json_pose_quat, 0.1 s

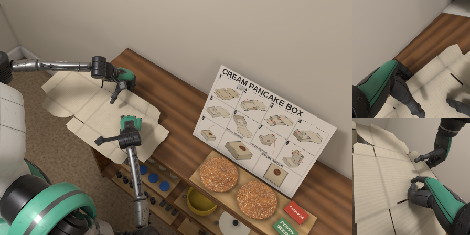R 486 22 763, 12 12 -99, 69 70 17, 0, tips 33 78 94, 30 112 121, 5 40 64, -10 38 59, -22 37 55. L 604 128 817, -9 1 -100, -99 10 9, 70, tips 14 28 116, 20 -59 126, 3 -57 127, -12 -57 122, -28 -98 106. Base. Camera 12 -578 1948, 45 35 -82, 61 -79 0
{"right": {"position": [0.486, 0.022, 0.763], "rotation": [0.030, 0.379, 0.922, 0.080], "gripper": 0.000, "thumb": [0.033, 0.078, 0.094], "index": [0.030, 0.112, 0.121], "middle": [0.005, 0.040, 0.064], "ring": [-0.010, 0.038, 0.059], "little": [-0.022, 0.037, 0.055]}, "left": {"position": [0.604, 0.128, 0.817], "rotation": [0.030, 0.671, -0.740, -0.033], "gripper": 0.070, "thumb": [0.014, 0.028, 0.116], "index": [0.020, -0.059, 0.126], "middle": [0.003, -0.057, 0.127], "ring": [-0.012, -0.057, 0.122], "little": [-0.028, -0.098, 0.106]}, "base": [0.000, 0.000, 0.000]}

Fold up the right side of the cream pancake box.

{"right": {"position": [0.484, 0.021, 0.754], "rotation": [0.025, 0.380, 0.923, 0.061], "index": [0.029, 0.105, 0.123], "little": [-0.021, 0.037, 0.055]}, "left": {"position": [0.589, 0.127, 0.821], "rotation": [0.014, 0.672, -0.740, -0.013], "index": [0.020, -0.059, 0.125], "middle": [0.005, -0.053, 0.124], "ring": [-0.013, -0.056, 0.122], "little": [-0.028, -0.099, 0.105]}}
